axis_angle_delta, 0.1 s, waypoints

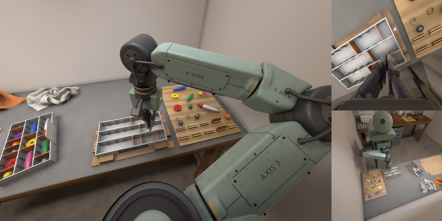R 529 -36 900, 0 -1 -100, -48 -88 1, 2. Base. Head -14 46. Camera 234 -20 1261, 67 -17 -72, -24 -97 0

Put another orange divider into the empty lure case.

position: 1.9 9.5 -0.2; rotation: -0.01 -0.10 0.99 24.8; gripper: 0.0
base: 0.0 0.0 0.1
head: 0.8 -0.4
